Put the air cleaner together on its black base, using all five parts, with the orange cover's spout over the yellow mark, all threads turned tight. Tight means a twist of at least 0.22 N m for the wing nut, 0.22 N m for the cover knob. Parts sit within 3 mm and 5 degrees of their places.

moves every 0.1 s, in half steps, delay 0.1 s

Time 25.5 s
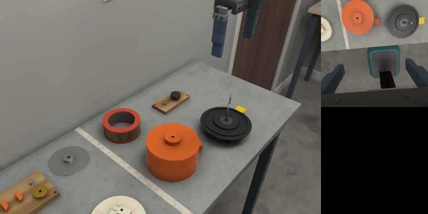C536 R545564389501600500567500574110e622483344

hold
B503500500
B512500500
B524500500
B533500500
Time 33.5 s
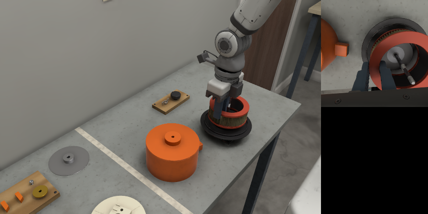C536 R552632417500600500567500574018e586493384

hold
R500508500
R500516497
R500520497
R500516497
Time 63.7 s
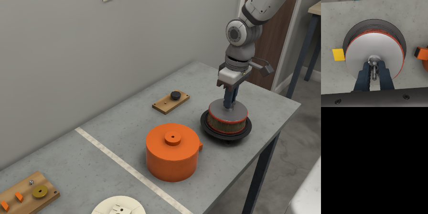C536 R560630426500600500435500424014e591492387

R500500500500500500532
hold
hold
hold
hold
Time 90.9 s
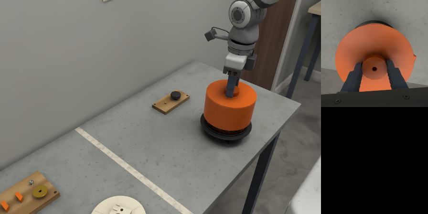C536 R560619426500600500545500590042e597488380

hold
hold
R500512500
R500522500
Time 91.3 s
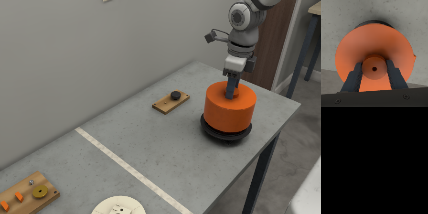C536 R560621425500600500545500590042e597488381

R500526500
R500520500500500500516
R501512498
hold
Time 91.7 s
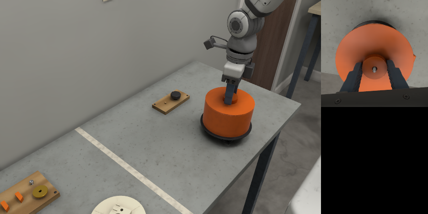C536 R560624425500600500545500589057e594490384

R500500500
hold
hold
R500478500500500500494
R498456503500498500500
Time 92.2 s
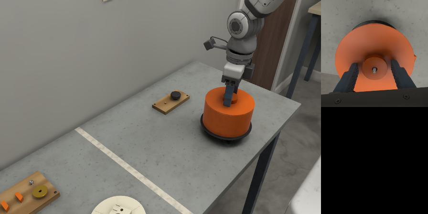C536 R560623426500600500545500590058e595490383

R489440512500488500500
R477444525500478500500
R456464547500462500500
R440490565500446500500
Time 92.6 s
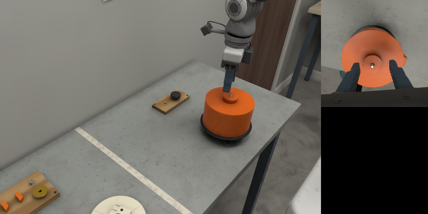C536 R553612433500600500525500597052e597488380

R429516577500426500500
R424532581501410498500
R423542582503402500500
R423546582502400501500
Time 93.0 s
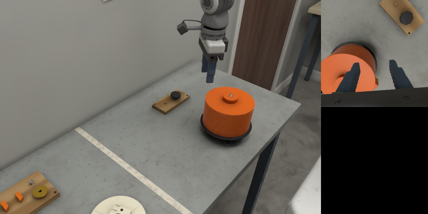C536 R540618447501600500471500596052e585498394

R427554580502410501500
R431562574502422501500
R444574560502440501500
R457580545502458501500
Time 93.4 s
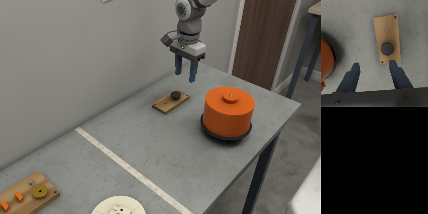C536 R526631462500600499424501565052e573514407

R476570527502476501500
R490550510502488501500
R499524502
hold
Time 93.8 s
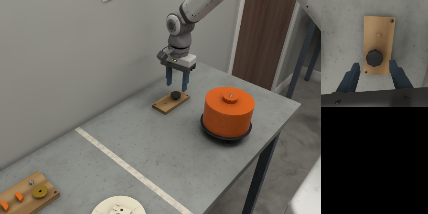C536 R522642466500600500417500556052e568522412

R502500501
hold
hold
hold
R498520499
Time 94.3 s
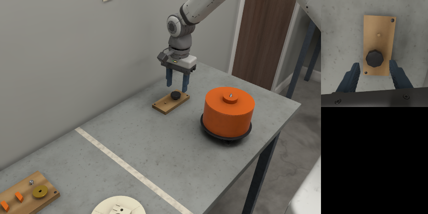C536 R523642466500600500417500556052e569522412

R497538498
R497546498
R498536499
R501520498
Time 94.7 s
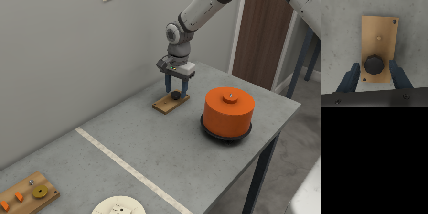C536 R522650465500600500417500556052e566527414

hold
hold
R500498500500500500474
hold
hold
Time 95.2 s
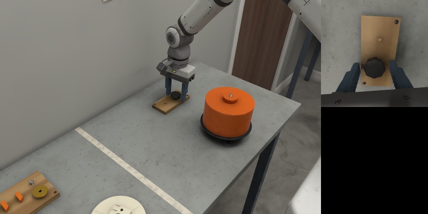C536 R522650465500600500417500556048e566527415

hold
hold
hold
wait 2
R501478498500500500490
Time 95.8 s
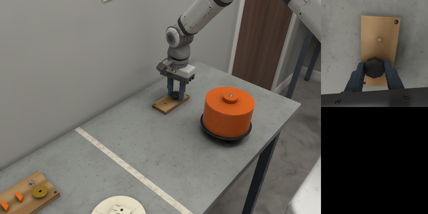C536 R522650465500600500417500556034e566527415

R505452496
R517424483500492500500
R531410468500484500500
R545406451500472500500
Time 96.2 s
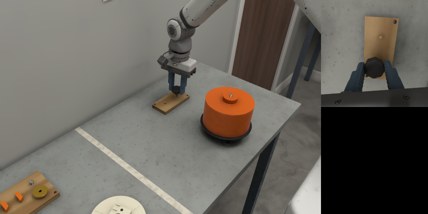C536 R524640463500600500415500553034e571517409

R558410438501462498500
R566420430500448497500
R569426426500436497500
R573434424498428499500
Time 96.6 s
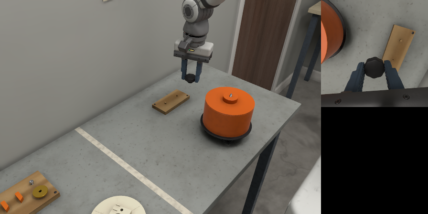C536 R538620449500600501402500519034e583499395

R575440421498426499500
R576450419498432499500
R572462421501440498500
R560490435500454500500
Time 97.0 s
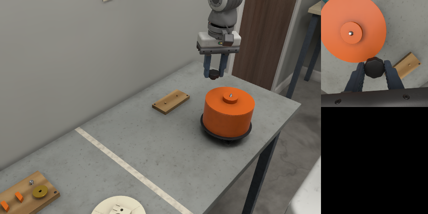C536 R551610434500600500403500476034e597488380

R545516451498466499500
R526534474498480499500
R510536490498490499500
R502524497
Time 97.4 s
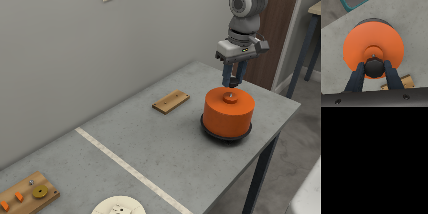C536 R559613426500600500410500456034e599487378

hold
hold
hold
R500506500
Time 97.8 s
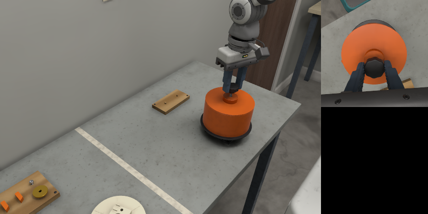C536 R560615425500600500411500455034e599487378

R500512500
R500514500
R500512500
hold
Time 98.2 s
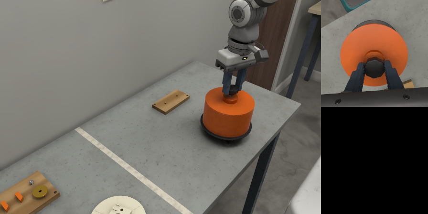C536 R560618426500600500411500455034e598488380

R500502500
hold
hold
R500500500500550500500
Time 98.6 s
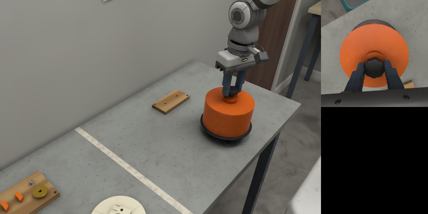C536 R560618426500600500411500455034e597488380

R500500500500600500500
R500500500500624500500
R500500500500624500500
R500500500499624502500
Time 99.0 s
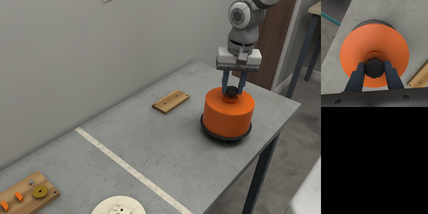C536 R560618426500600500405500531034e597488380

R501500498499626502500
R501500498499626502500
R501500498499626502500
R501500498499626502500
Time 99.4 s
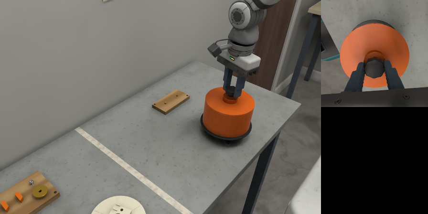C536 R560618426500600500465500594034e598488380

R501500498499626502500
R501500498499626502500
R501500498499626502500
R500500500499626502500
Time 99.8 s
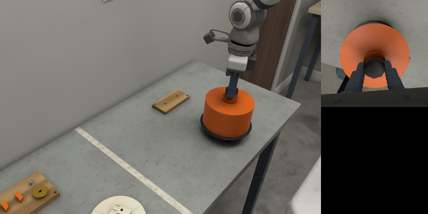C536 R560618425500600500560500580034e598488380

R500500500499626502500
R500500500498626503500
R500500500498626503500
R500500500498626503500
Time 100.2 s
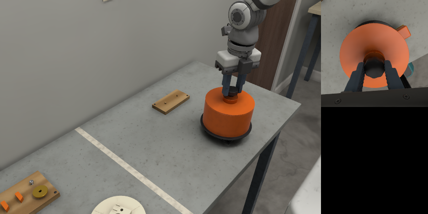C536 R560618425501600500599499514034e597488380

R500502500498626503500
R500502500499626504500
R500502500500626503500
R500502500500626503500
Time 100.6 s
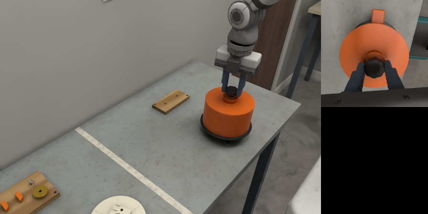C536 R560618425501600500573499431034e597488380

R500502500500626503500
R500502500500626503500
R500502500500626503500
R500502500502626501500
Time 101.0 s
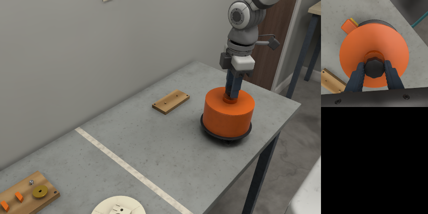C536 R560619425500600499492499400034e597488380

R500502500500618500500
R500502500500576500500
R500502500502532501500
hold
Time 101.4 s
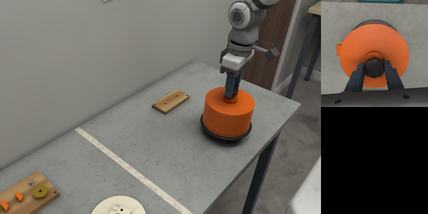C536 R560619426500600500439500420034e597488380

R500502500500500500500
hold
hold
R500502500500500500510
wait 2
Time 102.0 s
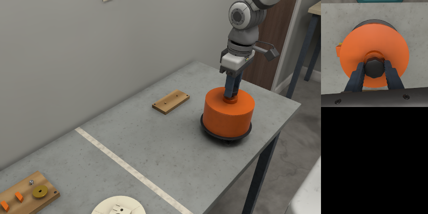C536 R560619426500600500439500421035e597488380

R500500500500498500500
R500498500500490500500
R500498500500450500500
R500500500501404498500
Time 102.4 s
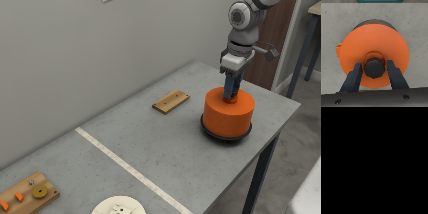C536 R560619426500600500444500417044e597488380

R500500500501380498500
R500500500500374500500
R500500500500374500500
R500500500500374500500
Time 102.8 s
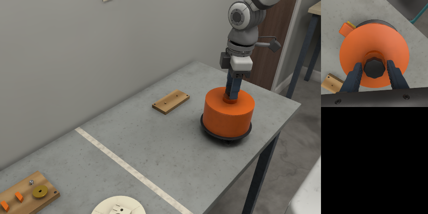C536 R560619426500600500524500403044e597488380

R500500500501374498500
R500500500503374500500
R500500500500374500500
R501500498500374500500
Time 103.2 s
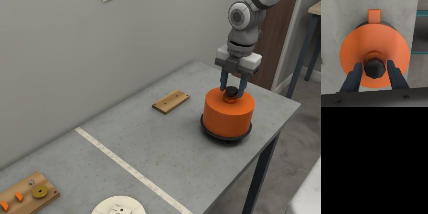C536 R560619425500600500595500469044e597488380

R500500500501374498500
R500498500501374498500
R500498500501374498500
R500500500500374500500
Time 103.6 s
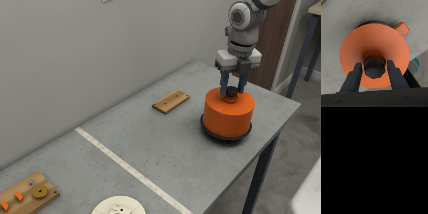C536 R560619426500600500584500555044e597488380

R500500500500374500500
R500500500501374498500
R500500500501374498500
R500500500501374498500
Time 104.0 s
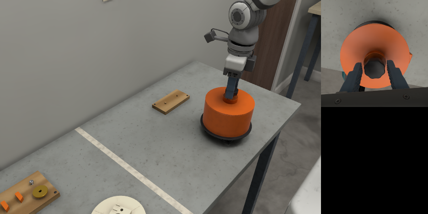C536 R560619426500600500520500598044e597488380

R500500500500376500500
R500500500500374500500
R501500498501374498500
R500500500503374500500
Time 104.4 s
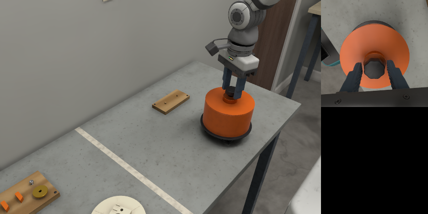C536 R560619426500600499436501577044e597488380

R500498500502374501500
R502498501500374500500
R502500501501374498500
R500500500501382498482
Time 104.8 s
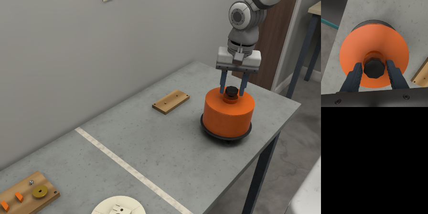C536 R560619426500600500400500498044e597488380

R498500499500424500500
R500500500500470500500
R500500500
R500500500500508500500
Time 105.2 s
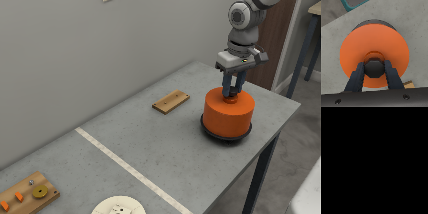C536 R560619426500600500411500454034e597488380

R500500500500550500500
R500500500500596500500
R500500500499622502500
R500500500499626502500
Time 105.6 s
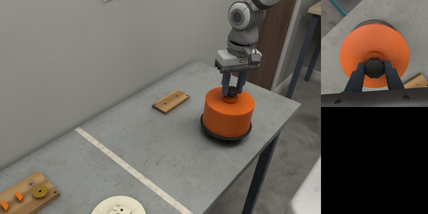C536 R560619426501600500400501497034e597488380

R500500500499626502500
R500500500499626502500
R500500500499626502500
R500500500500626503500
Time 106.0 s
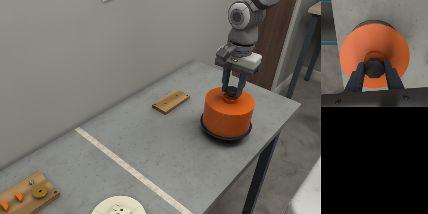C536 R560619425500600499436501577034e597488380

R500500500500626500500
R500500500500626500500
R500500500500626500500
R500500500499626502500
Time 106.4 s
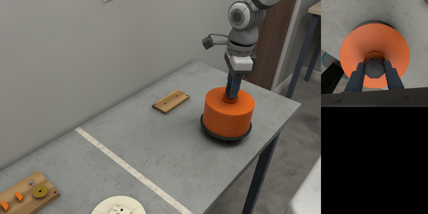C536 R560619425500600500520500598034e597488380

R500500500499626502500
R500500500499626502500
R500500500499626502500
R500500500499626502500
